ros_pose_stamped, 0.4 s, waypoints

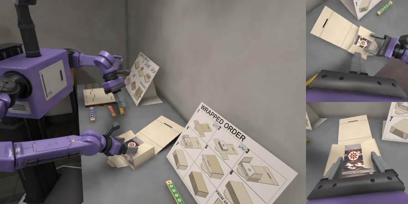R 531 -176 63, 54 66 -53, 79 -62 3, 82. L 482 -72 209, 39 -20 -90, -41 -91 3, 0. Base. Camera 696 -858 647, -8 88 -46, 99 11 3
right_pose: {position: {x: 0.5307, y: -0.1761, z: 0.0633}, orientation: {x: -0.783, y: -0.389, z: -0.442, w: 0.200}}
right_gripper: {position: 0.0822}
left_pose: {position: {x: 0.4824, y: -0.0715, z: 0.2095}, orientation: {x: 0.953, y: -0.200, z: 0.218, w: 0.059}}
left_gripper: {position: 0.0000}
base: {forward: 0.0000, left: 0.0000, turn_left: 0.000}

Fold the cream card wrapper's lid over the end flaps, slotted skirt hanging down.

right_pose: {position: {x: 0.5298, y: -0.1778, z: 0.0498}, orientation: {x: -0.792, y: -0.389, z: -0.422, w: 0.206}}
right_gripper: {position: 0.0824}
left_pose: {position: {x: 0.5024, y: -0.0427, z: 0.1821}, orientation: {x: 0.962, y: -0.110, z: 0.227, w: 0.106}}
